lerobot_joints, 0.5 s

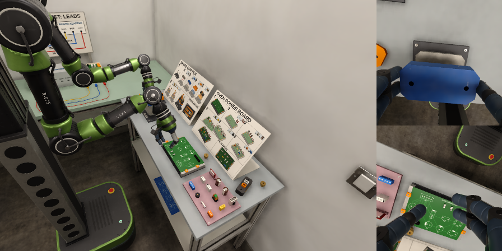R joints 0 -8 120 -34 -90 -125, 433 -283 193, 0 0 -100, -47 88 0, 35, tips 0 -27 145, 12 26 147, -12 26 147. L joints 3 10 89 40 -98 93, 528 179 128, 0 1 -100, 1 -100 -1, 97, tips 0 57 146, 12 -57 147, -12 -57 146. Torso joints 808. Base. Camera 164 -872 847, 41 64 -64, 87 -49 7
{"right_j1.pos": 0.0, "right_j2.pos": -7.9, "right_j3.pos": 120.0, "right_j4.pos": -34.4, "right_j5.pos": -90.2, "right_j6.pos": -125.3, "right_grip.pos": 28, "right_thumb_x.pos": 0.0, "right_thumb_y.pos": -26.8, "right_thumb_z.pos": 145.2, "right_index_x.pos": 11.5, "right_index_y.pos": 25.7, "right_index_z.pos": 146.8, "right_middle_x.pos": -11.5, "right_middle_y.pos": 25.7, "right_middle_z.pos": 146.8, "left_j1.pos": 3.4, "left_j2.pos": 9.8, "left_j3.pos": 89.1, "left_j4.pos": 39.9, "left_j5.pos": -98.4, "left_j6.pos": 93.3, "left_grip.pos": 77, "left_thumb_x.pos": 0.0, "left_thumb_y.pos": 57.1, "left_thumb_z.pos": 145.6, "left_index_x.pos": 11.5, "left_index_y.pos": -56.9, "left_index_z.pos": 146.8, "left_middle_x.pos": -11.5, "left_middle_y.pos": -56.9, "left_middle_z.pos": 146.5, "t1.pos": 808.2, "forward.pos": 0.0, "left.pos": 0.0, "turn_left.pos": 0.0}

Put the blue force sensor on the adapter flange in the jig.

{"right_j1.pos": 0.0, "right_j2.pos": -7.9, "right_j3.pos": 120.0, "right_j4.pos": -34.4, "right_j5.pos": -90.2, "right_j6.pos": -125.3, "right_grip.pos": 28, "right_thumb_x.pos": 0.0, "right_thumb_y.pos": -27.0, "right_thumb_z.pos": 145.3, "right_index_x.pos": 11.5, "right_index_y.pos": 25.6, "right_index_z.pos": 146.9, "right_middle_x.pos": -11.5, "right_middle_y.pos": 25.6, "right_middle_z.pos": 146.9, "left_j1.pos": 3.4, "left_j2.pos": 9.7, "left_j3.pos": 86.4, "left_j4.pos": 39.7, "left_j5.pos": -96.3, "left_j6.pos": 91.5, "left_grip.pos": 65, "left_thumb_x.pos": 0.0, "left_thumb_y.pos": 42.2, "left_thumb_z.pos": 146.6, "left_index_x.pos": 11.5, "left_index_y.pos": -44.1, "left_index_z.pos": 147.8, "left_middle_x.pos": -11.5, "left_middle_y.pos": -45.2, "left_middle_z.pos": 147.4, "t1.pos": 808.2, "forward.pos": 0.0, "left.pos": 0.1, "turn_left.pos": 0.0}
